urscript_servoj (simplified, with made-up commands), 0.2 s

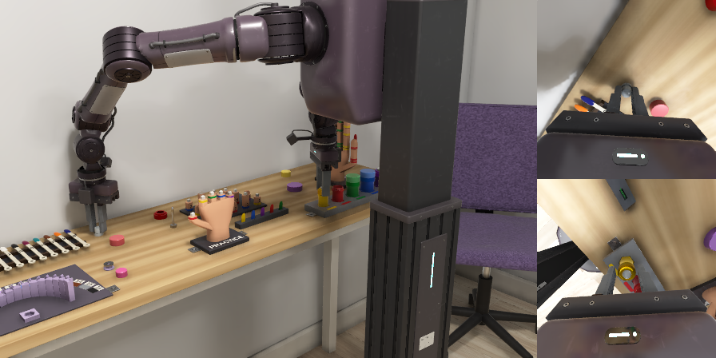R joints 81 21 -116 121 -68 -22 120, 271 -59 825, 0 0 -100, 92 -38 0, 39. L joints 82 60 -121 66 -53 11 52, 473 503 782, 0 0 -100, -74 -67 0, 17. Torso joints 761. Base. Camera -920 921 1364, 79 -53 -31, -56 -83 -1
right: servoj([1.4201, 0.3667, -2.0325, 2.1179, -1.1897, -0.3884, 2.1000])
right: rq_move(165)
left: servoj([1.4373, 1.0495, -2.1145, 1.1438, -0.9274, 0.1954, 0.9145])
left: rq_move(215)
set_torso([0.761])
set_base([0.000, 0.000, 0.0000])

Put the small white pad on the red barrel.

right: servoj([1.4797, 0.3370, -2.0878, 2.1265, -1.1358, -0.3580, 1.6176])
left: servoj([1.4384, 1.0501, -2.1145, 1.1446, -0.9281, 0.1951, 0.9144])
left: rq_move(222)
set_base([0.000, 0.000, 0.0002])
